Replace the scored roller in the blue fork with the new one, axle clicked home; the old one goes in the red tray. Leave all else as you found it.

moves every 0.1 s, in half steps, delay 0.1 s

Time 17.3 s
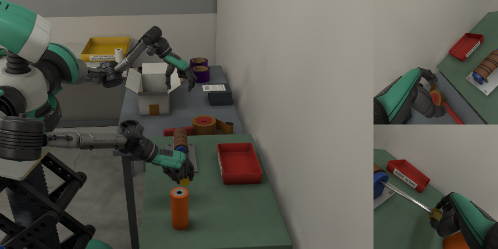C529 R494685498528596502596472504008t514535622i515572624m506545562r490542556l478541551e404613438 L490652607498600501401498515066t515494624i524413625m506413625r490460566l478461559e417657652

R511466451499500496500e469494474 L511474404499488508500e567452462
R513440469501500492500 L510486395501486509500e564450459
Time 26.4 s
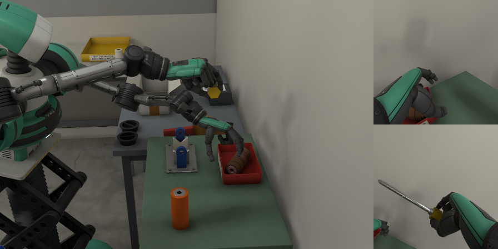C529 R515606490559580503580441504008t515535622i514572624m506545562r490543556l478541551e395591442 L525670510523582448403526499070t515496625i524410626m506411626r490460566l479461560e438665599

L410498442452470504500e453570477
L404506455454470505500e453562488
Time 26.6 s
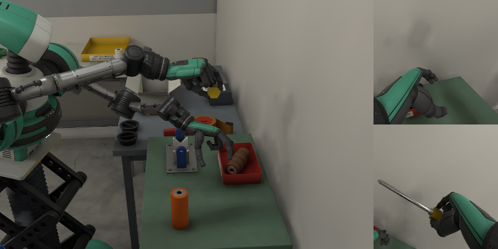C529 R515606490559580503580441504008t515535622i514572624m506545562r490543556l478541551e395591442 L516669503528573437404523484070t515496625i524410626m506411626r490460566l479461560e433673596

L395512462456470503500e450556491
Rt506539477i513443464 L391518467456472503500e440560485
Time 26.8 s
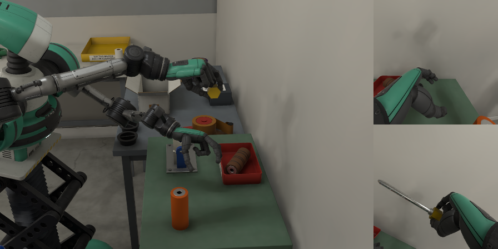C529 R515606490559581503580441504008t515535622i514572624m506545562r490543556l478541551e395591442 L506669498535562430406518470070t515496625i524410626m506411626r490460566l479461560e428679595

L392522470456474503500e428564476
L401534475460476505500e422560474
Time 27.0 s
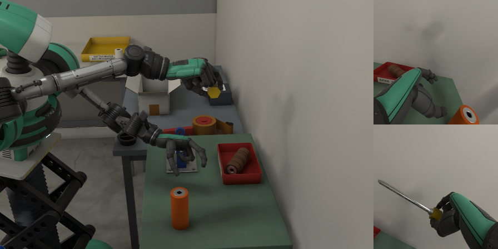C529 R515605490559580503580441504008t514535622i514572624m506545562r490543556l478541551e395591442 L495671495541551425410512458070t515496625i524410626m506411626r490460566l479461560e421685593

L416544478467478503500e427548478
L446546485480486501500
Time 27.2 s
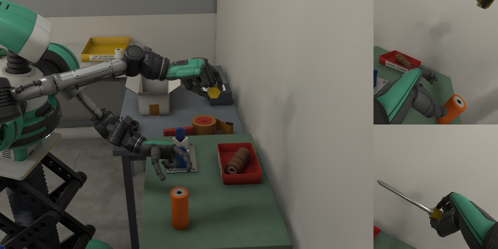C529 R515605490559581503580441504008t514535622i514572624m506545562r490543556l478541551e395590442 L485674492547541422414504450070t515496625i524410626m506411626r490460566l479461560e413690591

L476538491491494501500
L494522498
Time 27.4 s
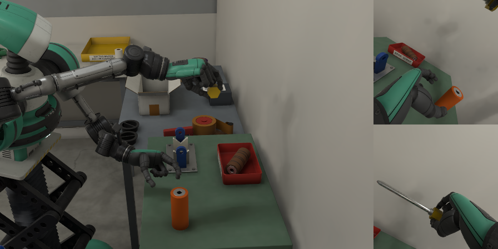C529 R515605490559580504580441504008t514535622i514572624m506545562r490543556l478541551e395590442 L481679491551536422416501446070t515496625i524410626m506411626r490460566l479461560e410692590

hold
hold
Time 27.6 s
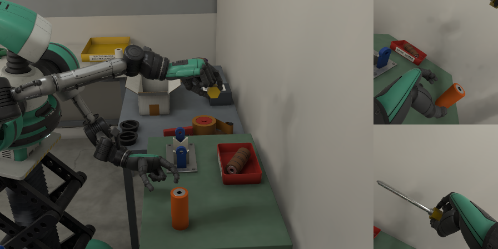C529 R515605490559580503580441504008t514535622i514572624m506545562r490543556l478541551e395590442 L481681491551536422416500445070t515496625i524410626m506411626r490460566l479461560e409693590

hold
hold
hold
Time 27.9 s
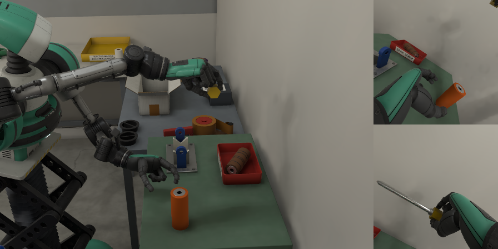C529 R515605490559580503580441504008t514535622i514572624m506545562r490543556l478541551e395590442 L481681491551536422416500446070t515496625i524410626m506411626r490460566l479461560e409693590

hold
L502500501
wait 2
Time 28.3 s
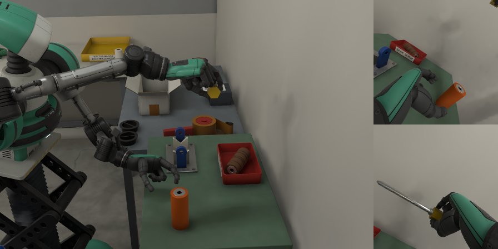C529 R515605490559580503580441504008t514535622i514572624m506545562r490543556l478541551e395590442 L481681491551536422416500446070t515496625i524410626m506411626r490460566l479461560e410693590

hold
L508506490
L518514474
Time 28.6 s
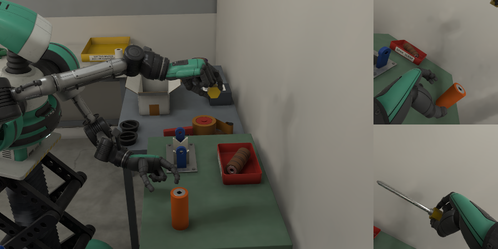C529 R515605490559580503580441504008t514535622i514572624m506545562r490543556l478541551e395590442 L481681490551536422416500446070t515496625i524410626m506411626r490460566l479461560e410692590

L531524456e519484464
L539532444e539468463
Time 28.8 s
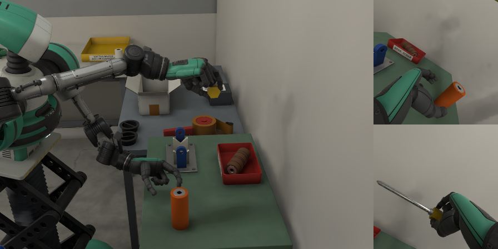C529 R515605490559580503580441504008t514535622i514572624m506545562r490543556l478541551e395591442 L484684486551536422416500446070t515496625i524410626m506411626r490460566l479461560e411691586

L539530446e546460466
L531524456e541460470
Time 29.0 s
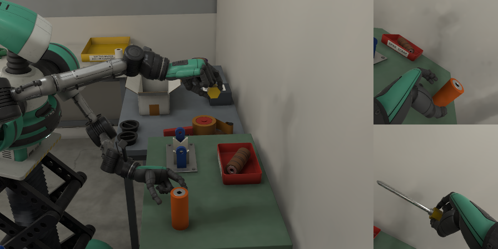C529 R515605490559580503580441504008t514535622i514572624m506545562r490543556l478541551e395591442 L489687480551536422416500446070t515496625i524410626m506411626r490460566l479461560e416687582

L523518466e532466475
L516510474e526470482
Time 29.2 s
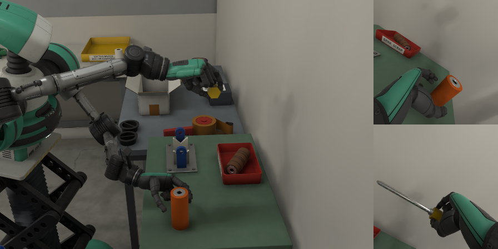C529 R515605490559580503580441504008t514535622i514572624m506545562r490543556l478541551e395591442 L492689476551536422416500445070t515496625i524410626m506411626r490460566l479461560e420683579

L509506486e516482491
hold
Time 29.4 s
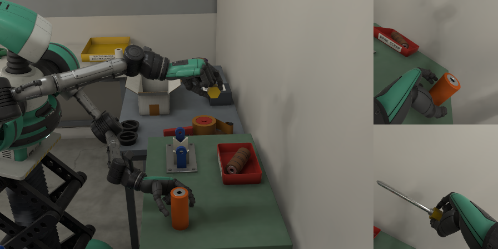C529 R515605490559580503580441504008t514535622i514572624m506545562r490543556l478541551e395590442 L493690474551536422416500445070t515496625i524410626m506411626r490460566l479461560e422681578

hold
hold
